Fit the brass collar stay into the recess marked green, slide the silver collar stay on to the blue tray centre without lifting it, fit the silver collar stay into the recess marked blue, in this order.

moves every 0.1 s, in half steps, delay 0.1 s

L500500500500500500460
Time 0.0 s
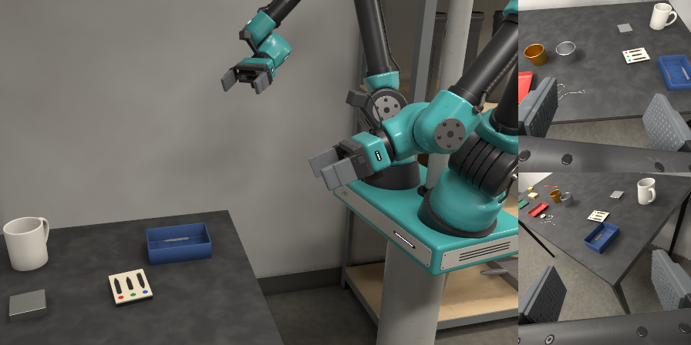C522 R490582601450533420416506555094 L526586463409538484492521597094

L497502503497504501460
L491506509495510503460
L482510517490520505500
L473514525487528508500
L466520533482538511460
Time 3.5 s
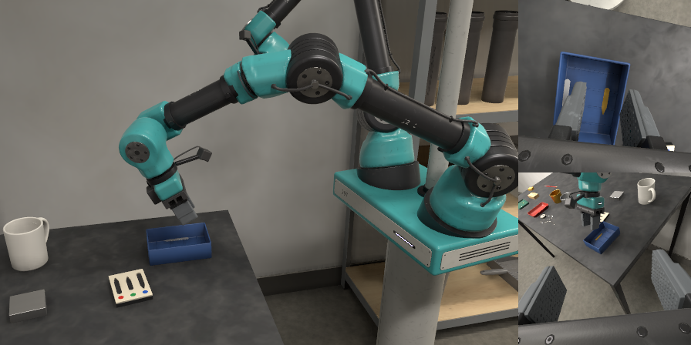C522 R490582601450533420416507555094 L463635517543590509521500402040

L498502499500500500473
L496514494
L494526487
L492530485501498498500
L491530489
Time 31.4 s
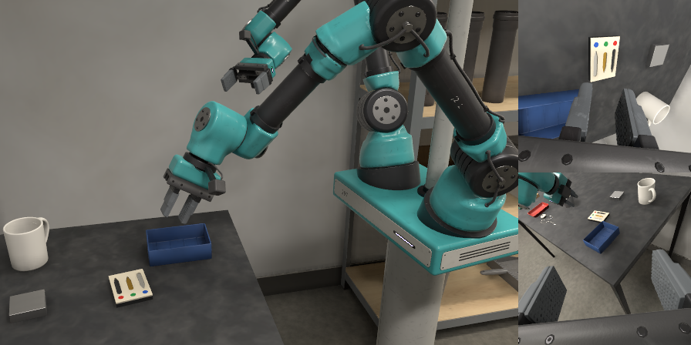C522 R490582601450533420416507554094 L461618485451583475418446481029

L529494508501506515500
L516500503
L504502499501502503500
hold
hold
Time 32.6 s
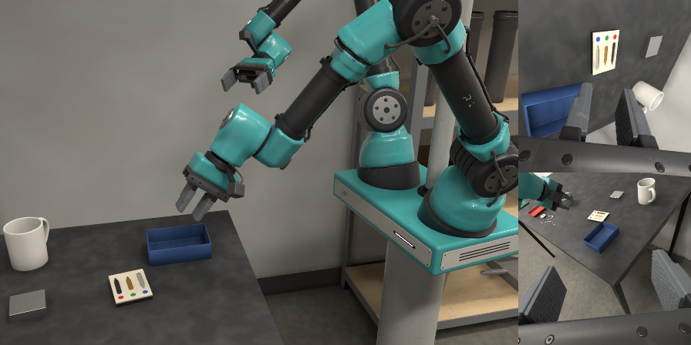C522 R490582601450533420416507555094 L466618486444580477422441483029

done
